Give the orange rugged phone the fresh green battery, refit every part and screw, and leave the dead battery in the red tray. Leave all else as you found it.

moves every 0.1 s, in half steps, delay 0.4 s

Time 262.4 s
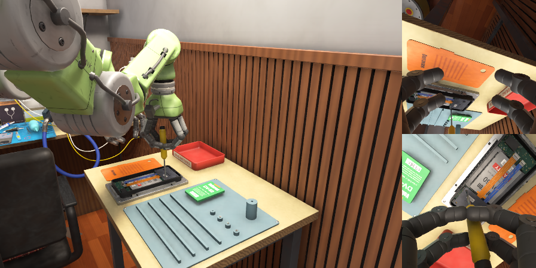C520 R475574431500600500402500518000t518492628i518504627m482506630r482494630e459526357 L443580466534591474561500579060t518538639i518462639m482462638r482538638e395523410

Rt500502498i500496498m500494497r500505497
Rt500502498r500505497
R500498498500500500500t500501498m500496497r500504497
R500498498500496500500i500497498r500504497
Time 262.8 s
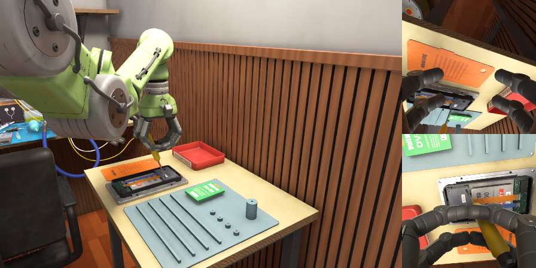C520 R471574430500600499413500451000t519493631i518506631m482506632r482494632e457527356 L443580466534591474561500579060t518538639i518462639m482462638r482538638e395523410

R500498498502490500500
R500496498502484500500i500498499
R502496500502478500500m500496498r500503498
R504496500500472500500m500497498
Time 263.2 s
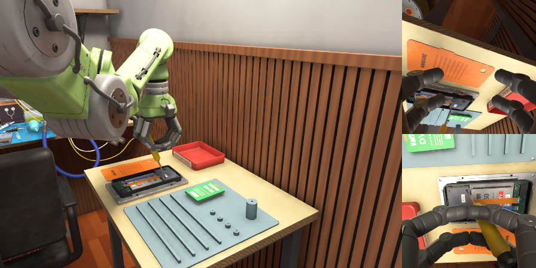C520 R471574430500600499414500449000t518493631i518505630m482506631r482494631e457527356 L443580466534591474561500579060t518538639i518462639m482462638r482538638e395523410

R504498502500468500500
R502498502500464500500t500502499
R502496500500462500500
R500496500500464500500
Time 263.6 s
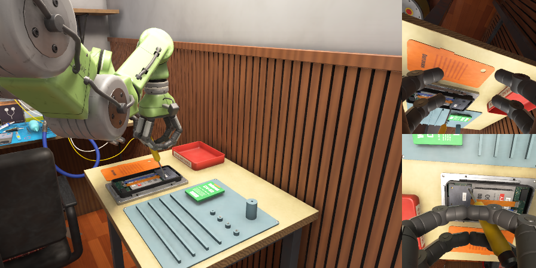C520 R472574430500600500422500438000t518492631i518505630m482506631r482494631e457527356 L443580466534591474561500579060t518538639i518462639m482462638r482538638e395523410

R500496500500464500500r500503498
R500496500502464500500i500499499m500497498
R500496500502464500500
R500498500500466500500
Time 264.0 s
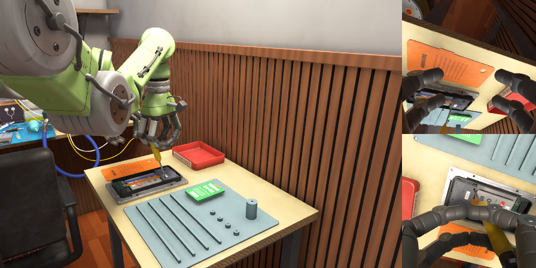C520 R472573431500600500441500419000t518492631i518505630m482506631r482494631e457526357 L443580466534591474561500579060t518538639i518462639m482462638r482538638e395523410

R500498500500470500500t500501499r500502498
R500496498500476500500m500498498
R500496498500482500500i500498499
R500498498500490500500
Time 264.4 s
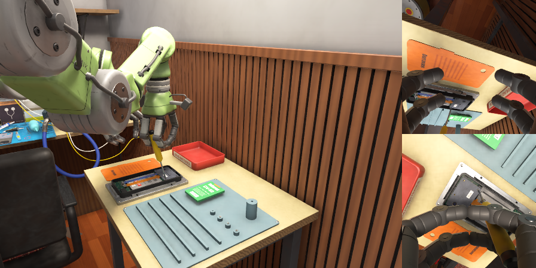C520 R472573432500600500465500406000t518492631i518505630m482506631r482494631e457525357 L443580466534591474561500579060t518538639i518462639m482462638r482538638e395523410

hold
Rt500502499
hold
R498498496
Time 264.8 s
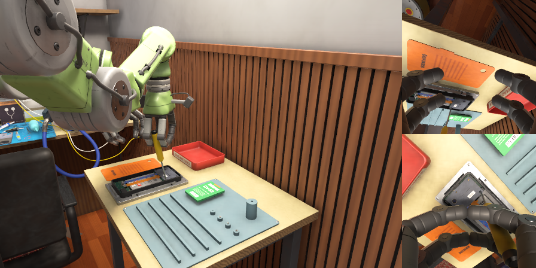C520 R472573432500600500480500402000t518492631i518505630m482506630r482494630e457524358 L443580466534591474561500579060t518538639i518462639m482462638r482538638e395523410

hold
hold
hold
R502498498500508500500
R504498498500518500500
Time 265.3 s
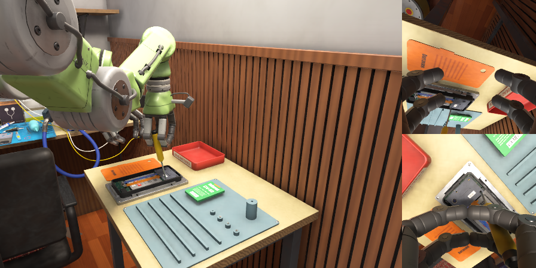C520 R472573432500600500481500402000t518492631i518505630m482507630r482494630e457524358 L443580466534591474561500579060t518538639i518462639m482462638r482538638e395523410

R506498500502528500500
R506498502502536500500
R508498502500540500500
R510498500500540500500
